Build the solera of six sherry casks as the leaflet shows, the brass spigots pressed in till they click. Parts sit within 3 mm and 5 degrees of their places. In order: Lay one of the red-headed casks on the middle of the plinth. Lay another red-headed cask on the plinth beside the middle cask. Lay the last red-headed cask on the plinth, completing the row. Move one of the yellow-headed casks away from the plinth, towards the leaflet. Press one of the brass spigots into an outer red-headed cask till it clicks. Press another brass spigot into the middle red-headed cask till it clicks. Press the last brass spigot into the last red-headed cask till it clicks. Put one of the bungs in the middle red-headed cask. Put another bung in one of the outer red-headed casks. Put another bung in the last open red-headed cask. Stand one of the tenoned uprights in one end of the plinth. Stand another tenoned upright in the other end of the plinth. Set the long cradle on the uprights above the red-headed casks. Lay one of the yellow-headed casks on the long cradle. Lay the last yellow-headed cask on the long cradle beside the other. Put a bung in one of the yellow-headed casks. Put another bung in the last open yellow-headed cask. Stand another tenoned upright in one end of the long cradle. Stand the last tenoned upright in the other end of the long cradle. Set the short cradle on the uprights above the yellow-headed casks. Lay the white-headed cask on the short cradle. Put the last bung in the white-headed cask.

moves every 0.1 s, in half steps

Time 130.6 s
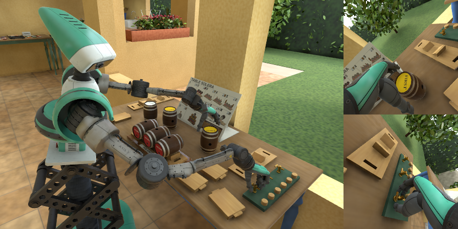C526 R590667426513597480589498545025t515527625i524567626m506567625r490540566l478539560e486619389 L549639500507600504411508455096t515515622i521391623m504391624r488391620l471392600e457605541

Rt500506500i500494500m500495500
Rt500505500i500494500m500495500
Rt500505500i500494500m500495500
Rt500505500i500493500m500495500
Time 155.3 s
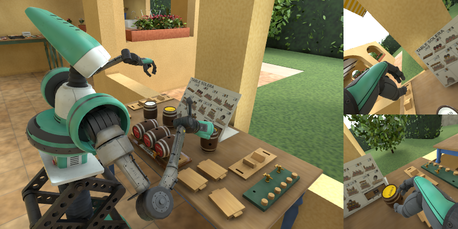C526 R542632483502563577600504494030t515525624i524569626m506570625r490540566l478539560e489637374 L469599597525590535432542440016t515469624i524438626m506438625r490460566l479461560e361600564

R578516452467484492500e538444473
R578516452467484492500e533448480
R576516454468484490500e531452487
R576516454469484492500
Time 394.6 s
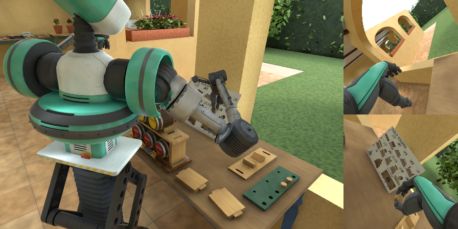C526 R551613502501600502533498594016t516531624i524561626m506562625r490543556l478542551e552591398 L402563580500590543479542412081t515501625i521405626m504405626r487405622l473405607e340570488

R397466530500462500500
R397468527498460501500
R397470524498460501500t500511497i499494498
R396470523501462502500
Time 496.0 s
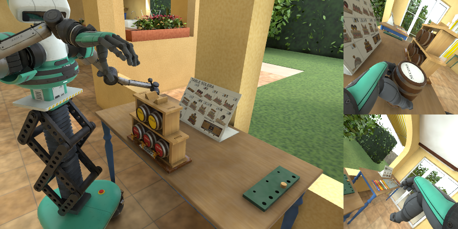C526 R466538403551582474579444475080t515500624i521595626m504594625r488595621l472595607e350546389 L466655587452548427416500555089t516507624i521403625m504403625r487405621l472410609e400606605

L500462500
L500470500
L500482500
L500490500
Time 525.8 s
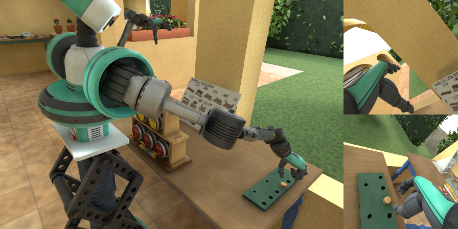C526 R624656431501600502599499489038t515521624i523574626m506573626r490540566l479539560e536575384 L487540588535583544439556444096t515514622i521393624m504393625r488392621l472394601e410584544

R503540497
R502518499
R500508500
R500502500
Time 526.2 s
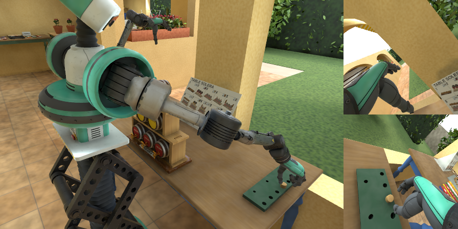C526 R624662430500600501599500488038t515521624i523574626m506573626r490540566l479539560e535578388 L487540588535583544439556444096t515514622i521393624m504393625r488392621l472394601e410584544

hold
hold
hold
R498500504
R499502508
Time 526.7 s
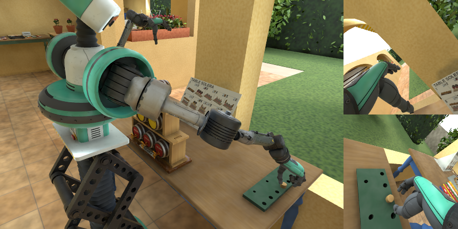C526 R624662430500600501599500488038t515521624i523574626m506573626r490540566l479539560e535578389 L487540588535583544439556444096t515514622i521393624m504393625r488392621l472394601e410584544

R499506517
R498510520502498499500
R499516517
R498522513
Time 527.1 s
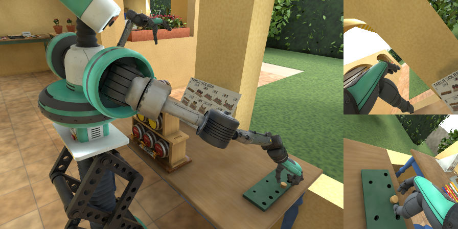C526 R624665434501600502599499489038t515521624i523574626m506573626r490540566l479539560e535580392 L487540588535583544439556444096t515514622i521393624m504393625r488392621l472394601e410584544

R498522507
R500518503
R502512499
R501506502
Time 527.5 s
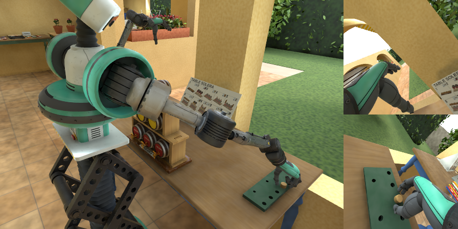C526 R624669435501600502599499489038t515521624i523574626m506573626r490540566l479539560e534582396 L487540588535583544439556444096t515514622i521393624m504393625r488392621l472394601e410584544

R500502500
hold
Rt500502500i500496499m500496499
R500500500t500504500i500494499m500494499
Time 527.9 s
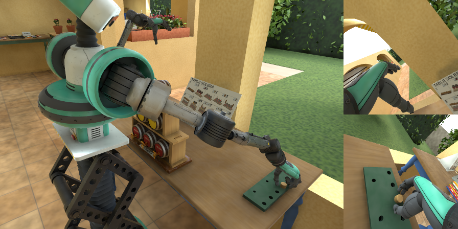C526 R624669435501600502599499489037t515521624i523573626m506573626r490540566l479539560e533582397 L487540588535583544439556444096t515514622i521393624m504393625r488392621l472394601e410584544

Rt500504500i500495500m500494500
Rt500504500i500496500m500495500
Rt500503500i500496500m500495500
Rt500503500i500495500m500495500
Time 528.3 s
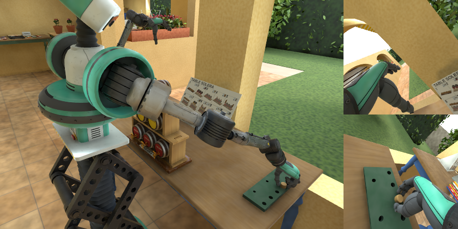C526 R624669435501600502599499489025t515526624i523567625m506565625r490540566l479539560e533582397 L487540588535583544439556444096t515514622i521393624m504393625r488392621l472394601e410584544

Rt500504500m500495500
Rt500504500i500496500m500495500
Rt500501500i500495500m500499500
Rt500499500
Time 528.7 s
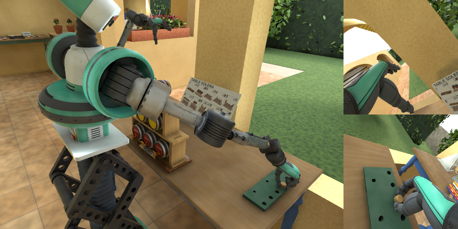C526 R624669435501600502599499489019t515528625i523561625m506562626r490540566l479539560e533582397 L487540588535583544439556444096t515514622i521393624m504393625r488392621l472394601e410584544

Ri500495500
Rt500504499i500499499m500497499l500500499
Rt500509498i499498498m500495498r500500498l500500498
Rt500510498i499497498r500500497l501500497
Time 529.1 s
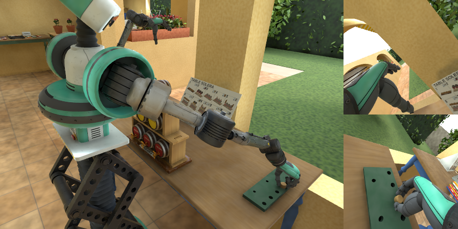C526 R624669435501600502599499489018t515528624i524560625m506561625r490540565l478539559e533582397 L487540588535583544439556444096t515514622i521393624m504393625r488392621l472394601e410584544

Rr500500497
Rr500500497l501501497
Rm500495498r500500497
Rr500500497l500500498
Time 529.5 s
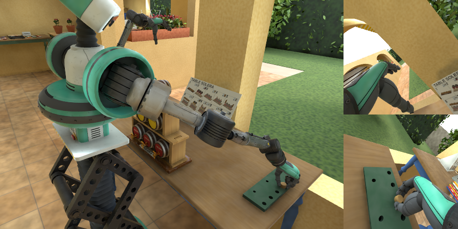C526 R624669435501600502599499489017t515529624i523560625m506561625r490540561l479540555e533582397 L487540588535583544439556444096t515514622i521393624m504393625r488392621l472394601e410584544

Rr500500497l500500498
Rt500509498l500500498
R500496500r500501497l500501498
R500490500l500501498
R500482500t501510498i499496499m499494498l500501498
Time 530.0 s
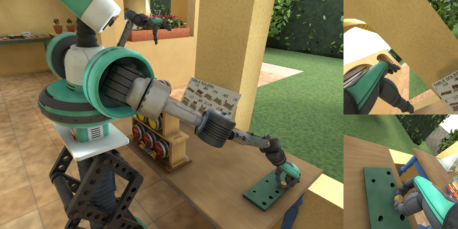C526 R624668435501600502599499489017t515529624i523560625m506561625r490541557l478541552e534582396 L487540588535583544439556444096t515514622i521393624m504393625r488392621l472394601e410584544

R500474500r500501499
R499464498l500501499
R499460498
R499464498t500510497i500495499r499501499
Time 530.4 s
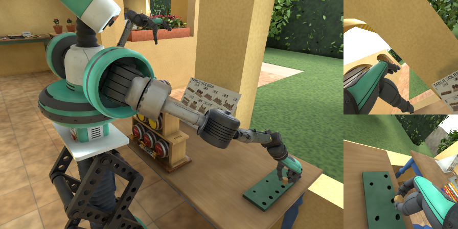C526 R624661435501600502599499489017t516529624i523560625m506561625r490542557l478542551e535578391 L487540588535583544439556444096t515514622i521393624m504393625r488392621l472394601e410584544

R500474500
R500484500t500511497r499501499
Rm500493497
hold
R500498500
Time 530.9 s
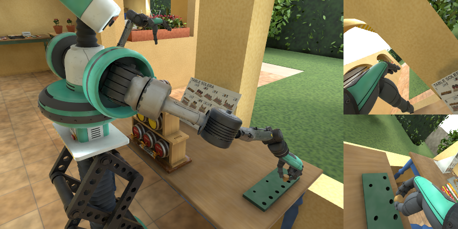C526 R624658435501600502599499489016t516529624i524559625m506561625r489542556l478542551e535577388 L487540588535583544439556444096t515514622i521393624m504393625r488392621l472394601e410584544

hold
hold
hold
R494490508500498500500
R484478519e504486486
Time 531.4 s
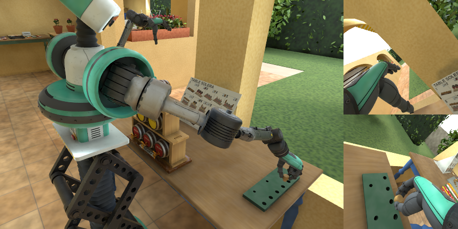C526 R623657435501600502599499489016t516529624i524559625m506561625r489542556l478542551e536577388 L487540588535583544439556444096t515514622i521393624m504393625r488392621l472394601e410584544

R468458530e505474472
R449444536501498502500
R435434537
R426430537
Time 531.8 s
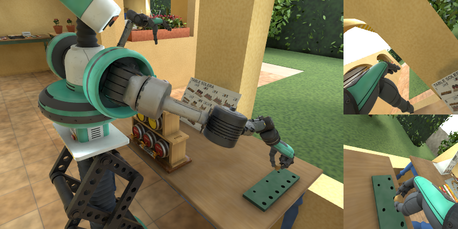C526 R614647442501600502600499491016t516529624i524559625m506561625r489542556l478542551e536571380 L487540588535583544439556444096t515514622i521393624m504393625r488392621l472394601e410584544

R422430538t499511497r500501500
R419432537
R417434539
R417434539e504478492
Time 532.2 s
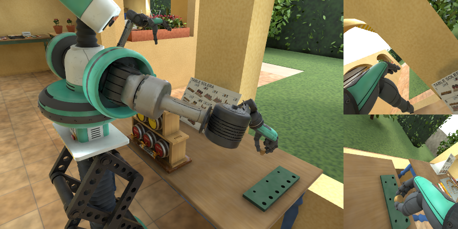C526 R597632450502600503600499491016t515529624i524559625m506561625r490543556l478542551e536567374 L487540588535583544439556444096t515514622i521393624m504393625r488392621l472394601e410584544

R417436539
R416438540498498501500
R416438540498492501500
R416438540500486503500
